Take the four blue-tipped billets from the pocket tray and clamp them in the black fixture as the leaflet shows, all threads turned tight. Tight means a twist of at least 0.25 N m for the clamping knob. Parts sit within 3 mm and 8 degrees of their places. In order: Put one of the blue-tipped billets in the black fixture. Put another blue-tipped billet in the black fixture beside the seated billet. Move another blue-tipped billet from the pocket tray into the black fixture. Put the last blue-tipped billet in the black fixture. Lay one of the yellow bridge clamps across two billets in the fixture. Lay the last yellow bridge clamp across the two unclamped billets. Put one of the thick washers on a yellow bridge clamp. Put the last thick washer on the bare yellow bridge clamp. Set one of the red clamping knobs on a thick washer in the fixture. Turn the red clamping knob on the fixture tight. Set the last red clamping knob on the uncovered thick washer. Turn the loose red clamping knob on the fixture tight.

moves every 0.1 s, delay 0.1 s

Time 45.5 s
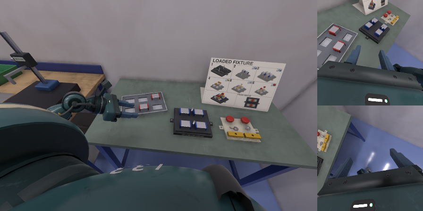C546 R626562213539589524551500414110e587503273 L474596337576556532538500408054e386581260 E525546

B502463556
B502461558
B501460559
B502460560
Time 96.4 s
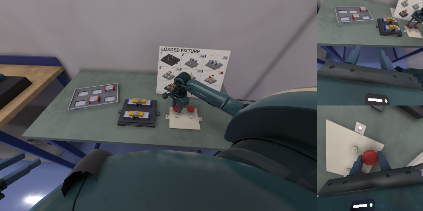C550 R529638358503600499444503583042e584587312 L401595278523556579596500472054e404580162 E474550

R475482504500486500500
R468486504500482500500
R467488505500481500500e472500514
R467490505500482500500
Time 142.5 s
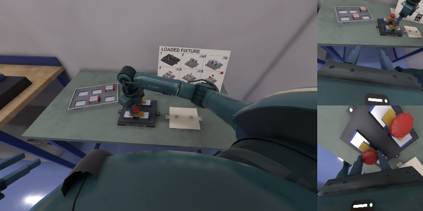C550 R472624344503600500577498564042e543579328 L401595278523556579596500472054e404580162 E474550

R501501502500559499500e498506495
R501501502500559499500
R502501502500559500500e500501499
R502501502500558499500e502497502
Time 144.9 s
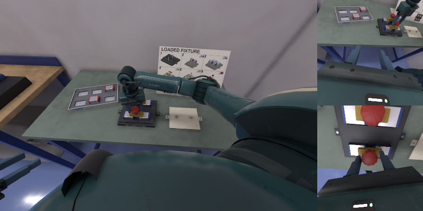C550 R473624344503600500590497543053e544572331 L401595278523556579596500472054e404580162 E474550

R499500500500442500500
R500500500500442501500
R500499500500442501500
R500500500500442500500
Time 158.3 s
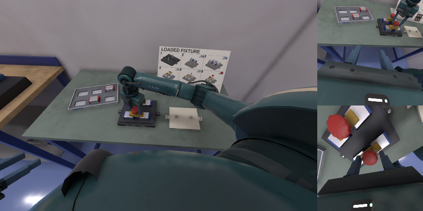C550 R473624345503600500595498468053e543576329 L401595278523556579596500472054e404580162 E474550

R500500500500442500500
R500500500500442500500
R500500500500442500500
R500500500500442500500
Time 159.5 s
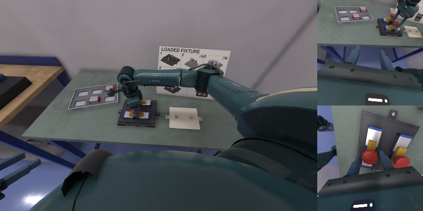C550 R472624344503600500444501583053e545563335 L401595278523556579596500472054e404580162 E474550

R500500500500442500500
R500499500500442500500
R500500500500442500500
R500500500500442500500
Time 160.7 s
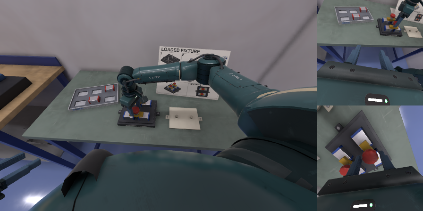C550 R473624344503600500459501409053e544556337 L401595278523556579596500472054e404580162 E474550

R500500500500501500477
hold
R500500500500500500500
hold
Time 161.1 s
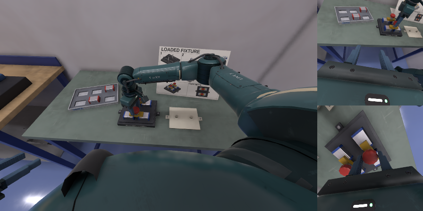C550 R473624344503600500459501409043e544556337 L401595278523556579596500472054e404580162 E474550

hold
hold
R500500500500523500500
R500500500500546500500e500508498
R500500500500557500500
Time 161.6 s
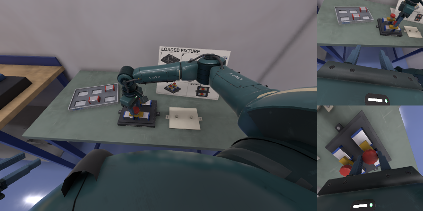C550 R473624344503600500441502420042e544558337 L401595278523556579596500472054e404580162 E474550

R500500500500558500500
R500500500500559500500
R500500500500558500500
R500500500499558500500
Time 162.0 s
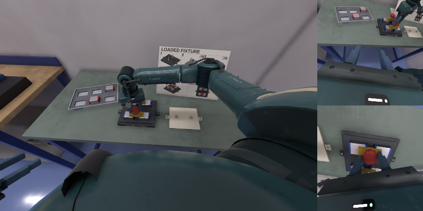C550 R473625344503600500401503490042e544561336 L401596278523556579596500472054e404580162 E474550

R500500500499558500500
R500500500500558500500
R500500500500558499500
R500500500500559500500
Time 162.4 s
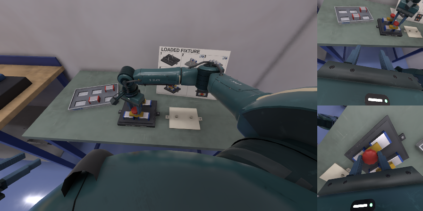C550 R472625344503600500425502566042e545564335 L401596278523556579596500472054e404580162 E474550

R500500500500559500500
R500500500499558500500
R501500501499558500500e499512496
R501500501499558500500
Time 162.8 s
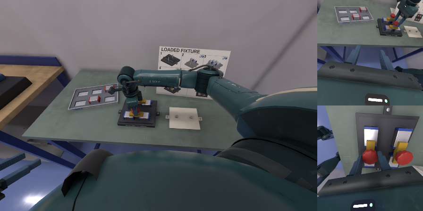C550 R472625344503600501499500600042e545567334 L401595278523556579596500472054e404580162 E474550

R501500501499558500500
R501500501499558500500
R501500501499559500500
R501500501499559500500
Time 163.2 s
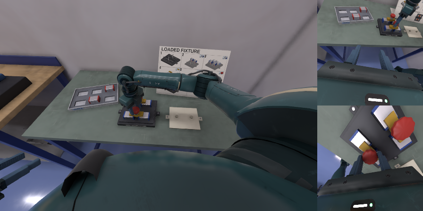C550 R472624344503600501573497568042e544571332 L401595278523556579596500472054e404580162 E474550

R501500501499558500500
R501500501500558500500
R501500501500559500500e499514492
R501500501500559500500
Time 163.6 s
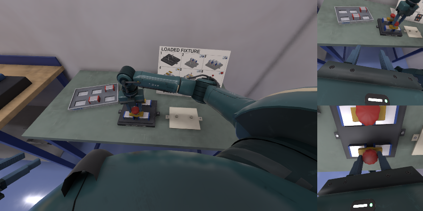C550 R472624344503600500600497492042e543576330 L401595278523556579596500472054e404580162 E474550

R502500501500558500500
R502500501500558500500
R502500501500557499500
R502500501500549499500
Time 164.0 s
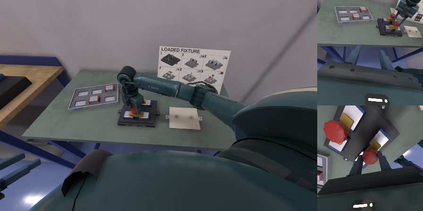C550 R472624344503600500561498421042e542581326 L402595278523556579596500472054e404580162 E474550

R502500501500538499511
R502500501500521499500
R501500501500508500500
hold
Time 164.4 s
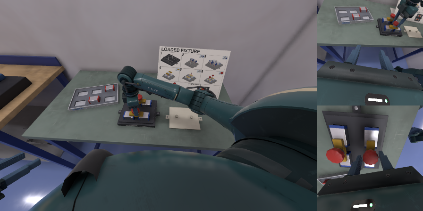C550 R472624344503600500521500402053e541583325 L401595278523556579596500472054e403580162 E474550

R500500500500496500500
R500500499500476500500
R500500500500455500500
R500500500500444500500
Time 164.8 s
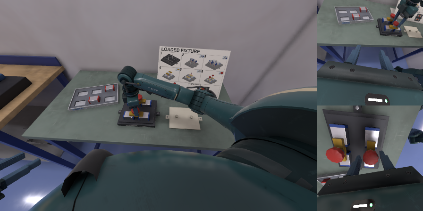C550 R473624344503600500541499409053e542581326 L401595278523556579596500472054e404580162 E474550

R500500500500443500500
R499499500500442500500
R500499500500442500500
R500500500500442500500
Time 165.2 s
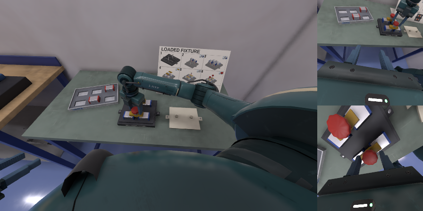C550 R472624344503600500595497468053e543575330 L401595278523556579596500472054e404580162 E474550

R500500500500442501500
R499500500500442501500
R500500500500442500500
R500499500500442500500
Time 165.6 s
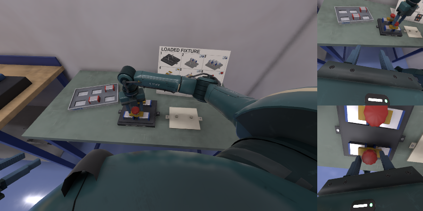C550 R472624344503600500587497548053e544571332 L401595278523556579596500472054e404580162 E474550

R499499500500442500500
R499500499500442500500
R500500500500442501500
R500500500500442501500
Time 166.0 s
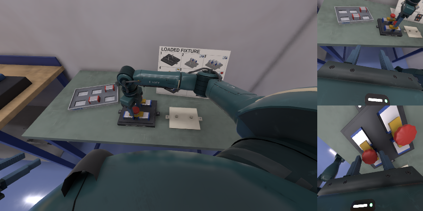C550 R472624344503600500523499597053e544567334 L401595278523556579596500472054e404580162 E474550

R500500500500442500500
R500500500500442500500
R500500500500442500500
R500500500500442500500
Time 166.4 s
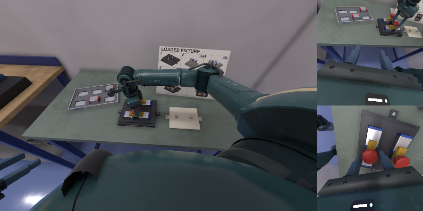C550 R472624345503600500444502583053e545563335 L401595278523556579596500472054e404580162 E474550

R500500500500442500500
R500499500500442500500
R500500500500442500500
R500500500500442500500
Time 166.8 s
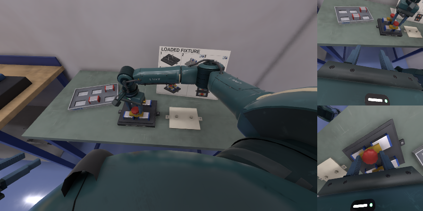C550 R473624344503600500401503514053e544560336 L401595278523556579596500472054e404580162 E474550

R499500500500442500500
R500499500500442500500
R500500499500443500500
R500500500500451500500
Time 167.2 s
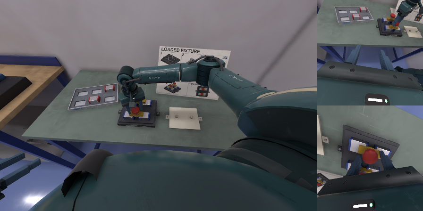C550 R473624344503600500423503436053e544557337 L401595278523556579596500472054e404580162 E474550

R499500500500462500500
R500500500500478500500
hold
hold
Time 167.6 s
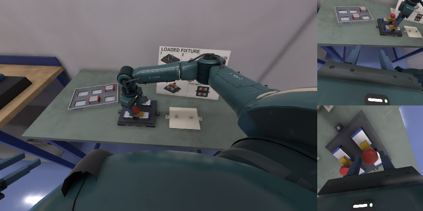C550 R473624344503600500459502409053e544556337 L401595278523556579596500472054e404580162 E474550

R500500500500501500477
hold
hold
hold
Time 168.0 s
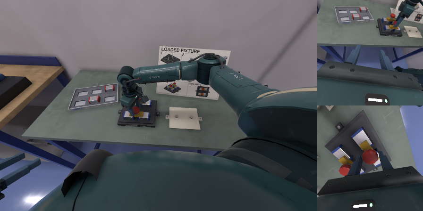C550 R473624344503600500459501409043e544556337 L401595278523556579596500472054e404580162 E474550

hold
hold
R500500500500523500500
R500500500500546500500
R500500500500557500500
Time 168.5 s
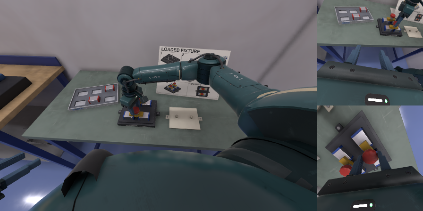C550 R473624344503600500441502420042e544557337 L401595278523556579596500472054e404580162 E474550

R500500500500558500500e501510497
R500500500500558500500
R500500500500558500500
R500500500499558500500
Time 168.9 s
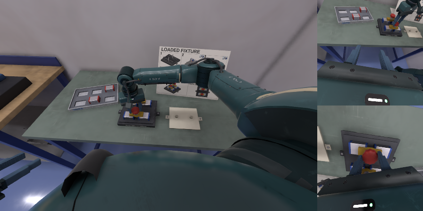C550 R472625344503600500401503489042e544561336 L401596278523556579596500472054e404580162 E474550

R500500500499558500500
R500500500500558500500
R500500500500559500500
R500500500500559500500
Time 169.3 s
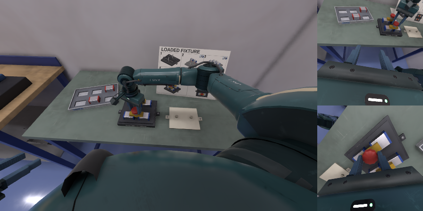C550 R472625344503600500425502566042e545564335 L401596278523556579596500472054e404580162 E474550

R500500500500558500500
R500500500500558500500
R501500501500557500500
R501500501500552500500
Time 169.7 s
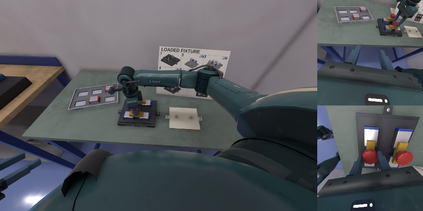C550 R472625344503600500498500600042e545567334 L401596278523556579596500472054e404580162 E474550

R501500501500545500500
R501500501499539500500
R501500501499535500500
R501500501499533500500
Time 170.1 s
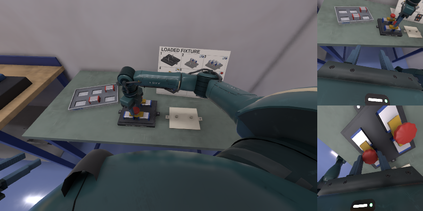C550 R472625344503600500557498582042e545569333 L401596278523556579596500472054e404580162 E474550

R501500501499533500500e498508497
R501500501499533500500
R501500501500533500500
R501500501500532500500
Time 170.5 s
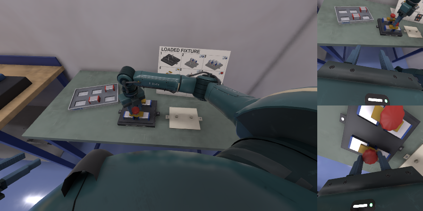C550 R472624344503600500588497547042e544572332 L401595278523556579596500472054e404580162 E474550

R501500501500532500500
R501500501500533500500
R501500501500533500500
R501500501500533500500
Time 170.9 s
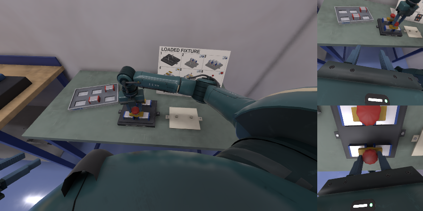C550 R472624344503600500600497502042e544574330 L401595278523556579596500472054e404580162 E474550

R501500501500533500500
R501500501500533500500
R502500501500533500500
R502500501500533500500
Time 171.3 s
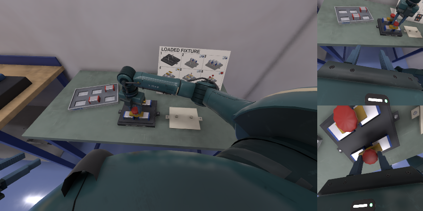C550 R472624344503600500590497457042e543577329 L401595278523556579596500472054e404580162 E474550

R502500501500532500500
R502500501500525500500
R501500501500517499500
R500500500500493500500
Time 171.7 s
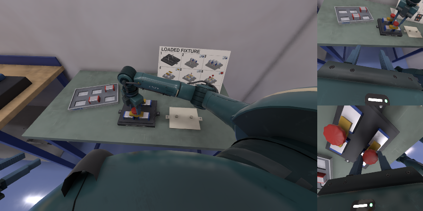C550 R472624344502600500568499427042e543579328 L401595278523556579596500472054e404580162 E474550

hold
hold
R500500499500498500500
hold
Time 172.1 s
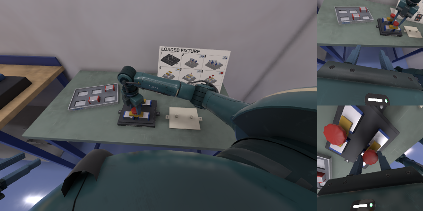C550 R472624344503600500573498432042e543578328 L401595278523556579596500472054e404580162 E474550

R500500499500500500500
R500500499500504500500
R500500499500506500500
hold
R500500499500503500500
